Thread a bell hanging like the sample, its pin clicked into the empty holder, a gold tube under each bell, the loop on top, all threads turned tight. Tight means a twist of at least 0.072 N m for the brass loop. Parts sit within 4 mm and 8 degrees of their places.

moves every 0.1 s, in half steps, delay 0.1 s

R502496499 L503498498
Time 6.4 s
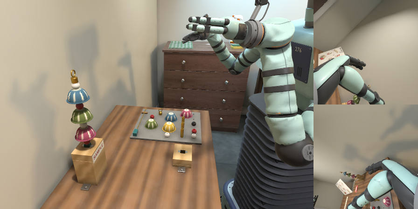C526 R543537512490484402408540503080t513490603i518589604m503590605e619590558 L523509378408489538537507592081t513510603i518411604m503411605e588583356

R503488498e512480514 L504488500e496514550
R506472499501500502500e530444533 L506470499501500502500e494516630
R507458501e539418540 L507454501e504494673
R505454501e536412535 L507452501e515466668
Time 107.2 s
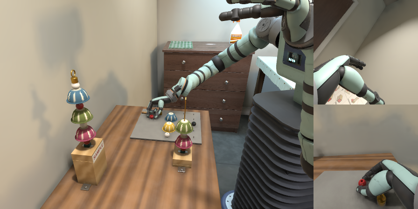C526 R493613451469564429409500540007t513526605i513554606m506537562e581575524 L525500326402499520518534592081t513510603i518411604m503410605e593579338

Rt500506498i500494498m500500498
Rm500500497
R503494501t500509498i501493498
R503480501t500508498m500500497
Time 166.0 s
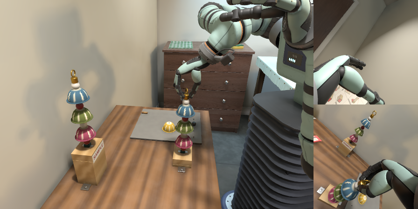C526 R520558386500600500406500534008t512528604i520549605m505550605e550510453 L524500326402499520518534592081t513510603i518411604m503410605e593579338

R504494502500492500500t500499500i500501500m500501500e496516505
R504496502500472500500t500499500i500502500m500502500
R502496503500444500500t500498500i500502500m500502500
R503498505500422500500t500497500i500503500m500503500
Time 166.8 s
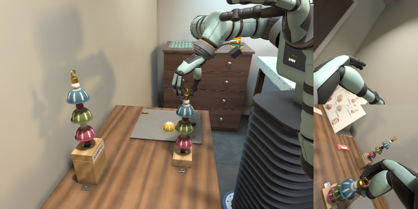C526 R521558387501600501411501454017t512524604i521554605m505554605e544527473 L525500326402499520518534592081t513510603i518411604m503410605e593579338

R499498503497402499500
R499496503498402501500t500499500i500501500
R499498503499402498500
R501498502499404498500
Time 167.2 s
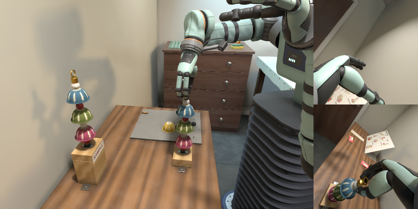C526 R520558387500600501466501406019t512524604i521555605m505556605e544534477 L525500326402500520518534592081t513510603i518411604m503410605e593579338

R501498502497402499500
R500496500497406499500
R502496499498420501500
R504496500501438502500t501503500i499498500m500497500
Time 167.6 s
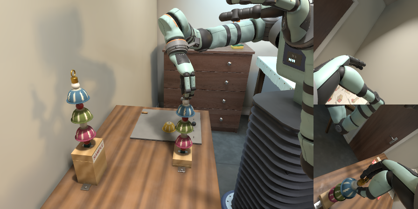C526 R519558387501600500535500406019t512523604i521555605m505556605e546533465 L524500326402500520518534592081t513510603i518411604m503410605e593579338

R503496501501460502500t501505500i499496500m500495500
R502496503500478500500m500495500
R502498503500496500500t500504500i500496500m500494500
R502498503501514502500t500504500i500499500m500494500
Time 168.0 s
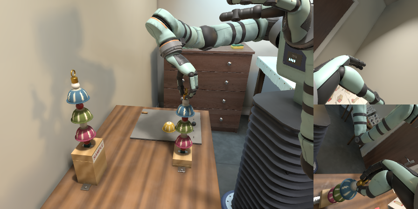C526 R520558387501600500559499419012t513527604i520552605m505551606e547531460 L525500326402499520518534592081t513510603i518411604m503410605e593579338

R502498503501536502500t500499500i500501500m500494500
R503496505500558500500t500503499i500498500m500499499
R503496505500578500500t501508498i499496499m500498498
R505498504500592500500t501513496i499494498m499497497e497514559
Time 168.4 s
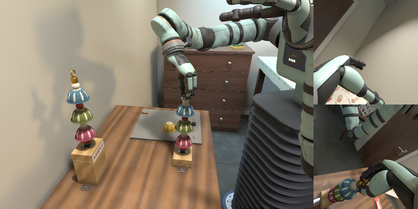C526 R520558387500600501529501404010t513527604i520552606m506548606e545534470 L524500326402499520518534592081t513510603i518411604m503410605e593579338

R505496501498596501500t502511497
R505496501498596501500t502510497i499493498m500496499
R505496501500596500500t503509497i499492498m500497499
R504496500499596498500e496468489
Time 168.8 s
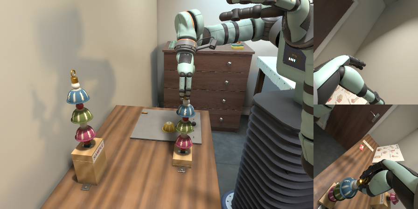C526 R520558387500600501458501409006t512530604i520552605m505546604e544531478 L525500326402499520518534592081t513510603i518411604m503410605e594579338

R504496500497598499500
R504496500500598500500
R503494498501598502500
R503494498501596502500
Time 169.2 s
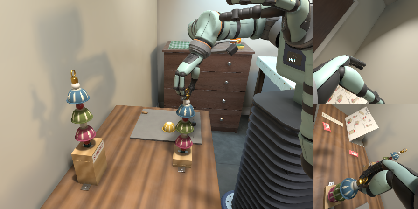C526 R520558387501600500408501461005t512530604i521552606m505545604e544521469 L524500326402499520518534592081t513510603i518411604m503410605e593579338

R504494500502592499500
R503494501502582499500t503509497i498491497m500499500
R503494501503558501500
R503494501501534502500
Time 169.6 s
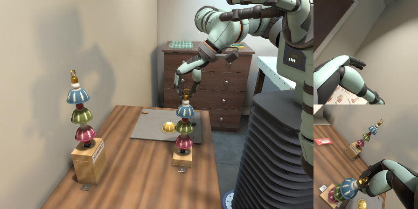C526 R520558386501600500402501518005t512530604i521552606m505545604e548512457 L525500326402499520518534592081t513510603i518411604m503410605e593579338

R502494503500516500500t504507498i498492497m500501500
Rt504506498
hold
hold
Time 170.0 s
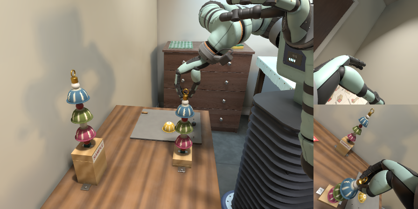C526 R520558386500600500406500534007t513530604i520552606m505546605e550510453 L524500326402500520518534592081t513510603i518411604m503410605e593579338

R504496502500504500500t502505498i499494498
Rt501502500i500498500
R504494502500492500500t499500500i500501500
R504496502500472500500t500499500i500502500m500502500
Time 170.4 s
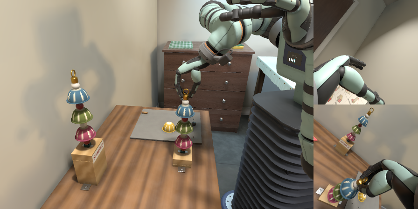C526 R521558386500600500406500535008t513529604i520552606m505546604e549510453 L525500326402499520518534592081t513510603i518411604m503410605e593579338

R502498503500444500500t500498500i500502500m500503500
R500498504500420500500t500497500i500502500m500503500
R500498504497410499500t500496500i500504500m500504500
R500498504497404499500
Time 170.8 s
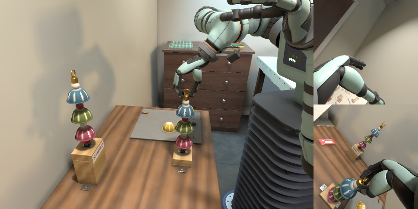C526 R521558386500600501401501488013t512527604i520555606m505549604e545519466 L525500326402499520518534592081t513510603i518411604m503410605e594579338

R499498503498402501500i500501500m500505501
R501498502500402500500t500498500m500505500
R501498502499402498500m500504500
R498498501497402499500i500499499m500502500e504546511
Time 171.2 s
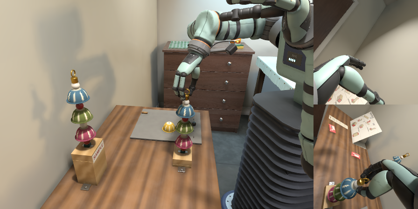C526 R520558386500600502434501424019t512524604i520557606m505554605e544530477 L525500326402500520518534592081t513510603i518411604m503410605e594579338

R498498501497400499500
R498498501499400498500
R500498500499402498500
R502498499498406501500
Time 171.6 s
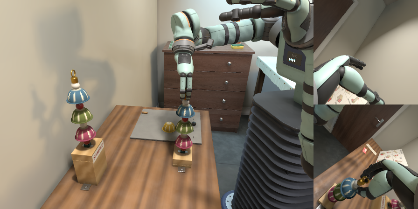C526 R519558386501600501504501400020t512523604i520556605m505556605e545534471 L524500326402500520518534592081t513510603i518411604m503410605e593579338

R502498499498418501500
R502496499500436500500t500502500i500499500m500498500
R503496501500458500500t500504500i500496500m500496500
R504496502501478502500m500496500
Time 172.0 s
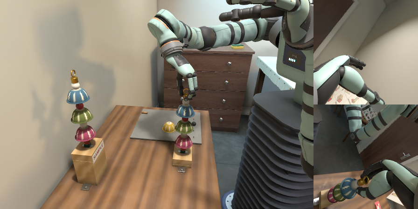C526 R519558386501600500556499417019t512524604i520556605m505555605e547530459 L524500326402499520518534592081t513510603i518411604m503410605e593579338

R502498503501498502500t500504500i500496500m500496500
R502498503500516500500t500503500i500496500m500496500
R503496505500538500500t500503500i500496500m500496500
R503496505501558502500t500498500i499501500m500496500
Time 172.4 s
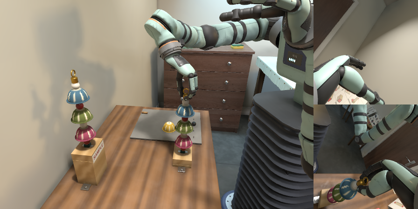C526 R519558386501600500553500415011t512527604i521552605m505550605e546532462 L525500326402499520518534592081t513510603i518411604m503410605e594579338

R503498505501578502500m500495500
R505498504500592500500m500495500
R506496503498598501500m500495500e496502553
R506496503498598501500t501503500i500499500m500500499
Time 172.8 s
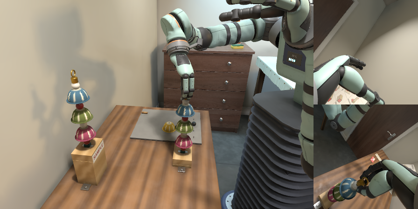C526 R519558386500600502495502400011t512525604i520553605m505545605e544533476 L524500326402499520518534592081t513510603i518411604m503410605e594579338

R505498501497598499500t501507498i500497499m500499498
R504496500497598499500t501511497i500495499m500498498
R504496500500600500500t501511497i499495499
R504496500500600500500t502508498i499495499
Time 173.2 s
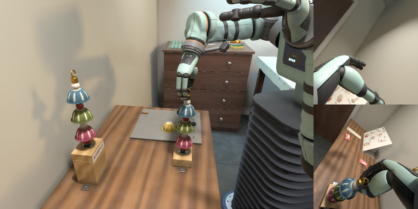C526 R520559387501600500428501430005t512530603i520552605m505543604e544525475 L524500326402499520518534592081t513510603i518411604m503410605e593579338

R504494500500598500500i499494498m500498499
R504494500503598501500i499493498
R504496500503594501500
R503494501501584502500i499493498m500499500
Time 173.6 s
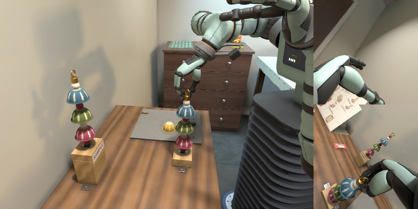C526 R521559386501600500400501497002t511531603i520552605m505541603e547514460 L524500326402499520518534592081t513510603i518411604m503410605e593579338

R503494501500558500500
R504494502502536499500t502505499i499495499
R504494502502520499500t501502500i500498500
R504494502500508500500t500499500i500501500m500501500
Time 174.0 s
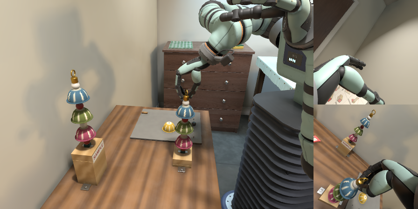C526 R521559386500600500407500536003t511531604i520551605m505541603e550508452 L524500326402499520518534592081t513510603i518411604m503410605e593579338

R502496503500492500500i500501500m500502500
R502496503500472500500t500498500i499502500m500503500
R502498503500444500500t500498500i500503500m500503500e478542547
R502498503500420500500t501495500i500505499m500507500
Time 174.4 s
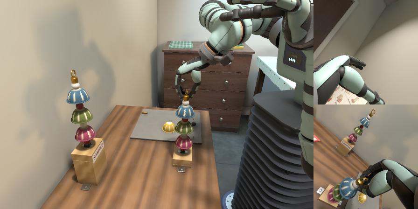C526 R521558386500600500403500523007t511529604i520554606m505543603e548512458 L525500326402499520518534592081t513510603i518411604m503410605e593579338

R501498506499408498500t501495500m500511501
R501498506499402498500i500503500m500510502
R502498503497400499500t501497501i500500501m500507502
R502498503498400501500i500498500m500504501
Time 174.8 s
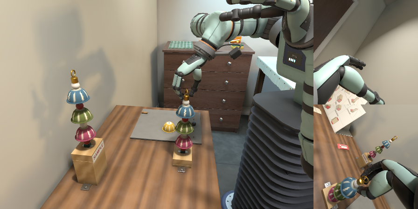C526 R521558386501600501411501455019t512524604i520558605m505553604e544525473 L524500326402499520518534592081t513510603i518411604m503410605e593579338

R499496503498400501500
R498496504497400499500
R499498503499400498500
R501498502499402498500
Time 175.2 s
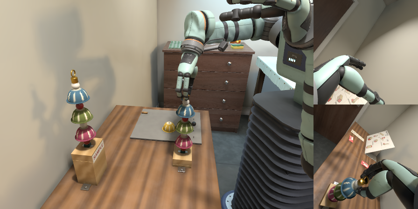C526 R520558387500600501466501406020t512523605i520556605m505556605e544533477 L525500326402500520518534592081t513510603i518411604m503410605e593579338

R500498500499402498500
R500498500497404499500
R502496499498418501500
R503496501498436501500t500504499i500499500m500498500
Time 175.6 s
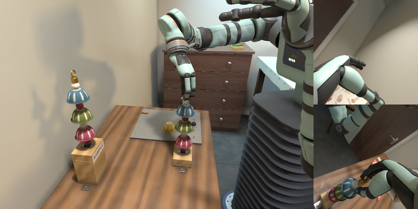C526 R520558387501600500537500407020t512523605i520556605m505556605e546532465 L524500326402500520518534592081t513510603i518411604m503410605e593579338

R503496501500458500500t500506499i500496500m500496500
R504498502501478502500t500506500m500496500
R504496502501496502500i500496500m500496500
R502496503500514500500t500503500i500496500m500496500
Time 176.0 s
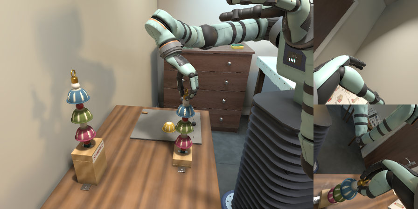C526 R520558386500600500561499421012t512528604i520553605m505552605e547530459 L525500326402499520518534592081t513510603i518411604m503410605e593579338

R502498503500538500500t500499500i500496500m500496500
R503498505501560502500t500501500i499500500m501500500
R503496505500578500500t501506498i499499499m500499499
R503496505500592500500t502511497i499498499m500498499e495512560
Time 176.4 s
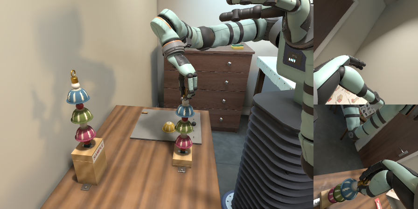C526 R520558386500600501530501405011t512527605i520551605m506551605e545533471 L524500326402499520518534592081t513510603i518411604m503410605e593579338

R504496502500598500500t502513496i499496499m499496498
R505496501498598501500t502511497m500495498
R507496501498598501500i499494498
R504496500500598500500t502509497
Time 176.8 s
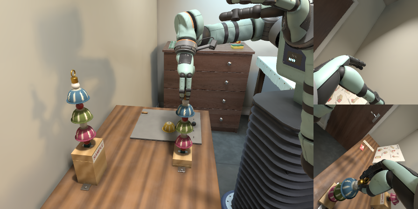C526 R520559387500600501459501409008t512531604i520552606m505550605e544529478 L525500326402499520518534592081t513510603i518411604m503410605e594579338

R503496501499600498500i499493498
R504496500500600500500i499494498
R503496498500600500500
R502496499500598500500
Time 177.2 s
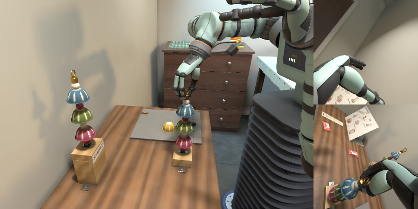C526 R521559387501600500408501461008t512530604i520552605m506550605e544518469 L524500326402499520518534592081t513510603i518411604m503410605e594579338

R503494501501594502500
R503494501503584501500
R503494501502560499500
R503494501500534500500
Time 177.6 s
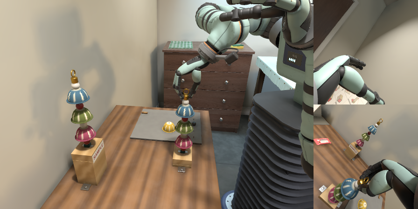C526 R520559386500600500403500525008t512530604i520552605m506549605e549509454 L524500326402499520518534592081t513510603i518411604m503410605e594579338

R504494502500516500500t502508498m499497499
Rt502506498i499496499m499498499
hold
hold
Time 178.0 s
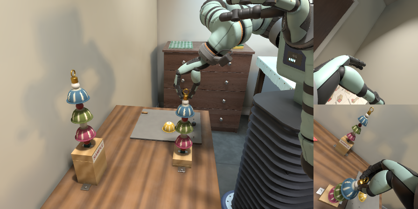C526 R521559386500600500407500536008t512530604i520552605m505549605e550507452 L524500326402499520518534592081t513510603i518411604m503410605e593579338

R503496501500504500500t502505499i499496499m500499500
Rt500502500i500499500
R502496503500492500500t500499500i500501500m500501500
R502496503500472500500t500499500i500501500m500501500e487522526
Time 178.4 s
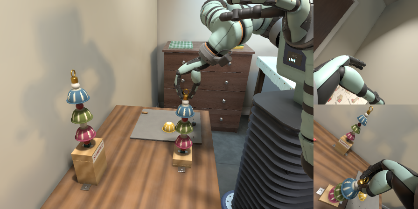C526 R521558386500600500407500538008t512530604i520552606m505550605e551507452 L525500326402499520518534592081t513510603i518411604m503410605e594579338

R502496503500446500500t500498500i500502500m500502500
R503498505500424500500t500497500i500502500m500503500
R501498506500410500500t500496500i500504500m500504500
R500498504497404499500
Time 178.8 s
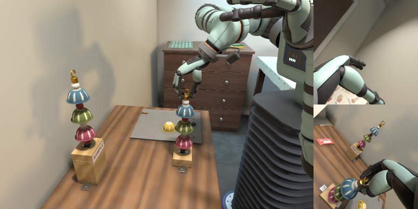C526 R521558386500600501400500492014t512527604i521555606m505552605e545517465 L525500326402499520518534592081t513510603i518411604m503410605e594579338

R500498504497404499500t500497500i500501500
R500498504500404500500i500499500m500502500
R499498503500404500500t501498500m501501500
R499498503497404499500m501501500
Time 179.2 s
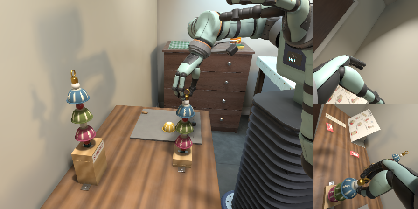C526 R520558387500600501431501428019t512524604i521557606m505555605e544527477 L525500326402500520518534592081t513510603i518411604m503410605e594579338

R501498502497402499500
R500498500499404498500e504534475
R500498500499404498500
R500498500499406498500
